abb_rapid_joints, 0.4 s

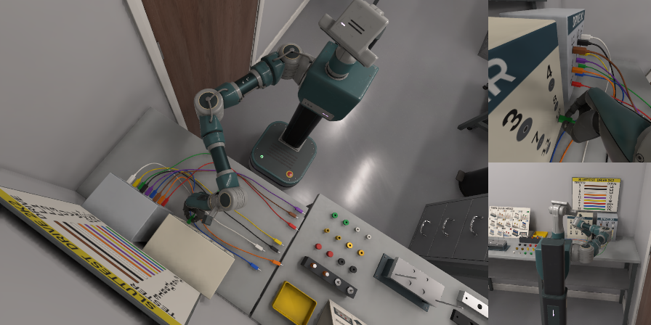R joints 89 25 -90 77 -135 99 -27, 713 -151 68, 56 5 -83, -3 -100 -7, 0, tips 15 37 123, 16 58 125, 7 46 62, -10 43 56, -22 42 51. Torso joints 600. Base. Camera 704 -1 1003, -28 -11 -95, -55 84 6
MoveAbsJ [89.1,25.4,-90.4,77.3,-135.1,99.5,-27.0], vmax, fine, tool0;
g_MoveTo 0.0;
Set_thumb [15.4,37.2,123.1];
Set_index [16.5,57.9,124.7];
Set_middle [6.8,45.5,62.0];
Set_ring [-10.5,43.2,56.0];
Set_little [-21.9,41.5,50.7];
Set_torso [600.5];
Set_base [0.0,0.0,0.0];

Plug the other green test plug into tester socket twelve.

MoveAbsJ [89.1,25.5,-90.3,77.6,-135.0,99.7,-27.0], vmax, fine, tool0;
g_MoveTo 3.0;
Set_thumb [14.8,34.6,122.7];
Set_index [16.4,60.9,124.2];
Set_middle [6.8,45.2,62.5];
Set_ring [-10.3,43.1,55.7];
Set_little [-21.3,41.3,51.0];
Set_base [-0.5,0.0,0.0];
